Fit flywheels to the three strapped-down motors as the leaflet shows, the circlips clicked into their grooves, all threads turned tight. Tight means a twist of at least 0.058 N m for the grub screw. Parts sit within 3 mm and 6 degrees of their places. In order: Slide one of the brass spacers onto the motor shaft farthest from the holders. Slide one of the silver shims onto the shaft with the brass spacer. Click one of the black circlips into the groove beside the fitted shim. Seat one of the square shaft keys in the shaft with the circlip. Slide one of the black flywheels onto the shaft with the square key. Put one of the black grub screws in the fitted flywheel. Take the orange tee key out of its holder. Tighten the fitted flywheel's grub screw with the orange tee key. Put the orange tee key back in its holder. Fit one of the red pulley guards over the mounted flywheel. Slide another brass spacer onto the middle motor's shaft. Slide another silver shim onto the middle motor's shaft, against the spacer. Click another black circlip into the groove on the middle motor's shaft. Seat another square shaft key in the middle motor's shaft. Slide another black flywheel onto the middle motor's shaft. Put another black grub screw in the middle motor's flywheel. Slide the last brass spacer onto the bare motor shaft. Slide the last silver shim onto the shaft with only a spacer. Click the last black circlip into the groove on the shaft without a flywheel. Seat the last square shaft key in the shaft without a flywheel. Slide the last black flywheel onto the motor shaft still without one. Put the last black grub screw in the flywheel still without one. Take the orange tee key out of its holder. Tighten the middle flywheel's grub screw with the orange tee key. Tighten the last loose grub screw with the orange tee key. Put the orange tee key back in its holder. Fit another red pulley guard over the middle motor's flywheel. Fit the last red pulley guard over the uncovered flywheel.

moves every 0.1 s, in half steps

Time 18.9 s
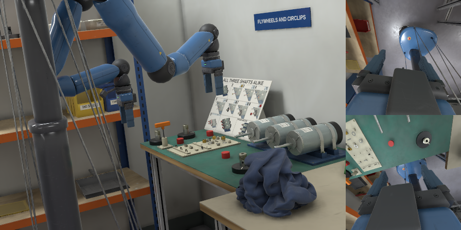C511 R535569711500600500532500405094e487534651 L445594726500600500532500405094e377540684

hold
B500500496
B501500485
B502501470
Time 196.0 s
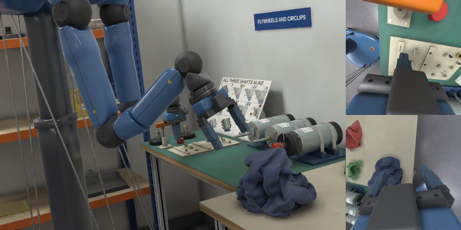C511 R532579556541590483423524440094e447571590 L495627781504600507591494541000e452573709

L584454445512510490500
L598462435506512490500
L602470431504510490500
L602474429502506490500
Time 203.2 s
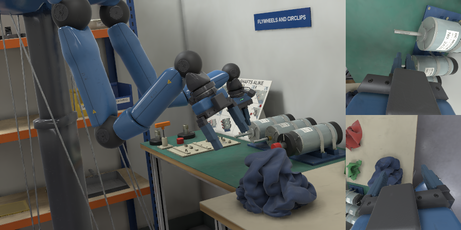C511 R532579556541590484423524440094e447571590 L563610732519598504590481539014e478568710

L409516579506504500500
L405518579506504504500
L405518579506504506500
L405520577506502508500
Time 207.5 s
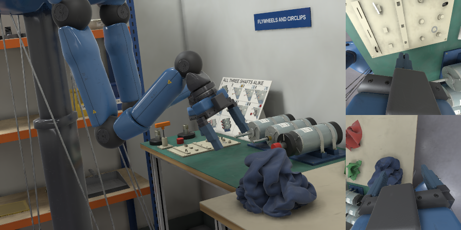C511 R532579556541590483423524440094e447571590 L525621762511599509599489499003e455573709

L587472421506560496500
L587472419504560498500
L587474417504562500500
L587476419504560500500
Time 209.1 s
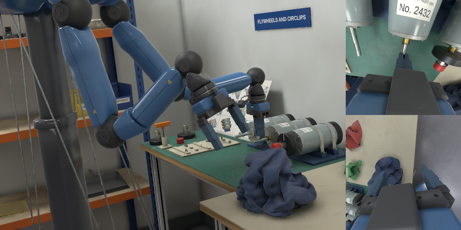C511 R532579556541590483423524440094e447571590 L576616712500600500543500410003e496560707

L500504500
hold
hold
hold
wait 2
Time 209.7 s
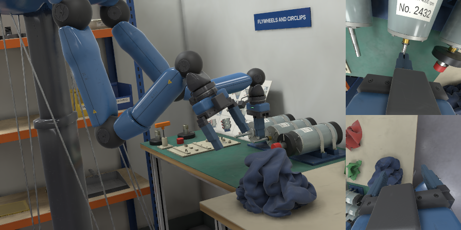C511 R532579556541590483423524440094e447571590 L576617712500600500543500410003e496560707

L500504500498500496500
L502508500494500492500
L504508500494500490500
L504506500494500490500
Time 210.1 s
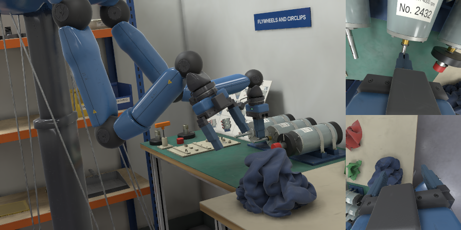C511 R532579556541590483423524440094e447571590 L577618712504600497543495410003e494561707

L502506498496500492500
L500504500498500494500
L500504500
L500506500
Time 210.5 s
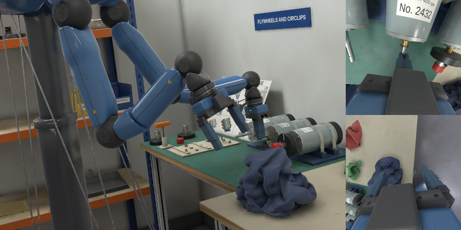C511 R532579556541590483423524440094e447571590 L577619712509599495542491410003e492562708

hold
L498502502
L498502504
L498502504
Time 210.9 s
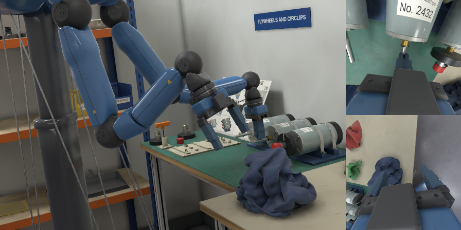C511 R532579556541590483423524440094e447571590 L577620712509599494542491410003e492562708

L498502504
L498502504
L498502504502500502500
L498502504504500504500
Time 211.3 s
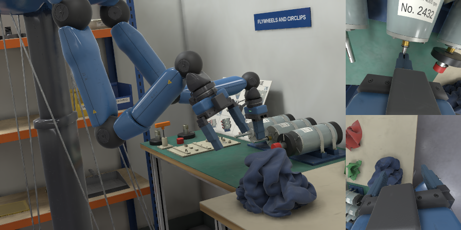C511 R532579556541590484423524440094e447571590 L577620712509599495542491410003e492562708

L496502502510500506500
L496502498514500506500
L496502496510500506500
L494502496
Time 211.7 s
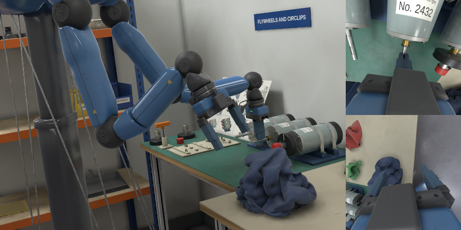C511 R532579556541590483423524440094e447571590 L576620712505600502543500410003e493561706

L494502498
L496502498498500502500
L496504498496500506500
L498504498496500510500
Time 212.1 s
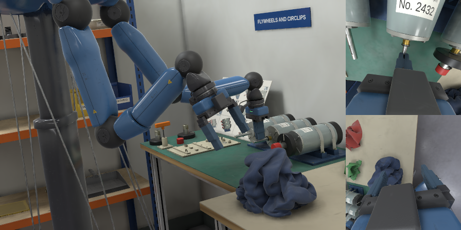C511 R532579556541590483423524440094e447571590 L576620712503600501543500410003e494561706

L500504500
L500504500498500502500
L502504500
hold
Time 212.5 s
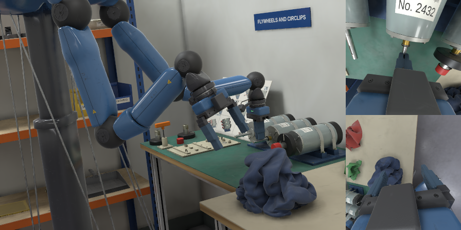C511 R532579556541590484423524440094e447571590 L576620712500600500543500410003e496560707

hold
hold
L500502500
L500500500500500500510
L500500500500500500509
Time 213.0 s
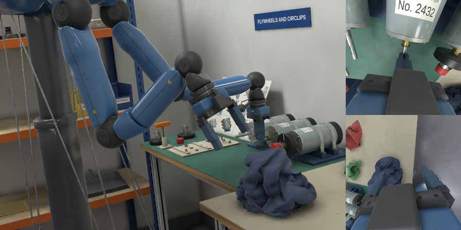C511 R532579556541590483423524440094e447571590 L576620712500600500543500409003e496560707

hold
hold
hold
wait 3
L500478504500500496500
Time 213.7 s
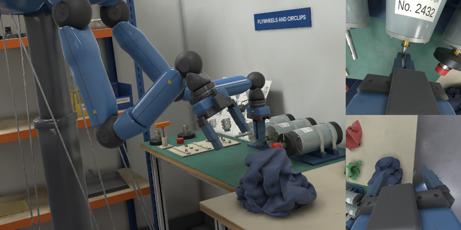C511 R532579556541590483423524440094e447571590 L576620712500600500543500409012e496560707

L498460514500496490500
L490458546502488486500
L479464581503478482538
L467476603501472484500
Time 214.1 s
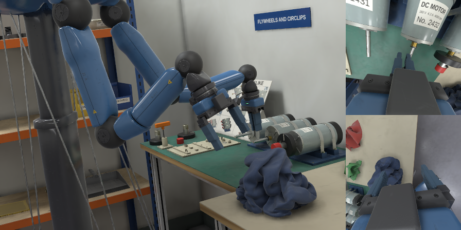C511 R532579556541590484423524440094e447571590 L574612722511599502551496414012e489564710

L458488615502468490500
L448494618502466494500
L442496616502464494500
L438496610502464496500
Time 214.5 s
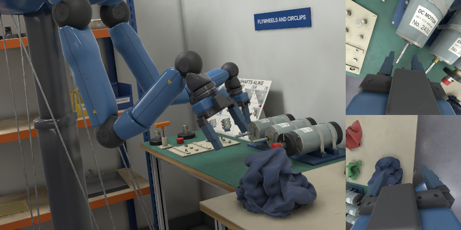C511 R532579556541590484423524440094e447571590 L563610748517598506571492430050e480567716

L432498608502464498500
L428500606500462498500
L423502605500462498500
L421500601502462500500
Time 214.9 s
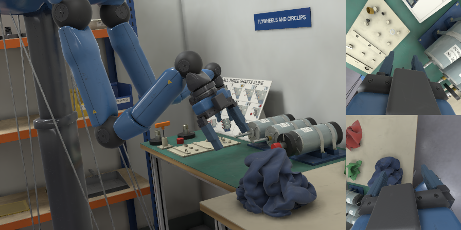C511 R532579556541590484423524440094e447571590 L547610772517598510588490453050e473568721

L417502597500462500500
L411502595500462500500
L409502591500462500500
L405502587500462500500
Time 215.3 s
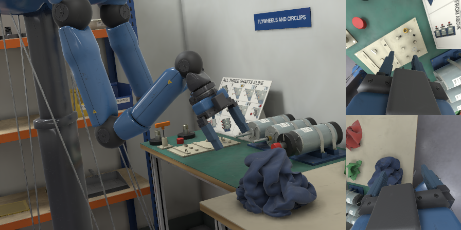C511 R532579556541590484423524440094e447571590 L527610793513598514598489480050e468568726

L403504583498462502500
L399504579498464502500
L396504576498464502500
L394506570496464502500
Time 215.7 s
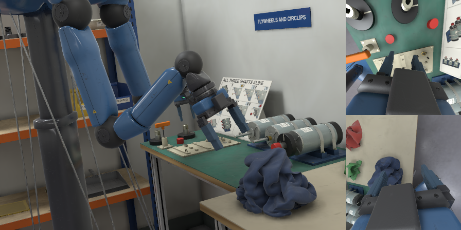C511 R532579556541590484423524440094e447571590 L505611811509598515599490509050e464567732

L392508566496464502500
L388510560494464502500
L392514552490468504500
L405518539488474504500
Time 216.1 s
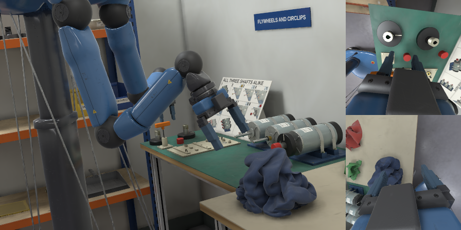C511 R532579556541590484423524440094e447571590 L480614824503599511593493536050e458565741

L423524527488478504500
L452528514486486504500
L476526503486494502500
L492520500
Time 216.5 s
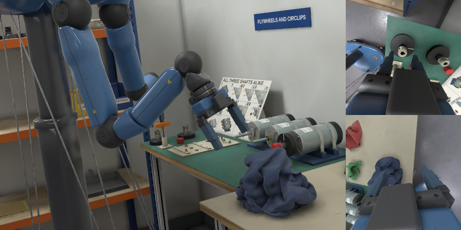C511 R532579556541590483423524440094e447571590 L468620828500600501589499546050e456561749

L498516500
L500510500
L500504500500500500500
L500502500
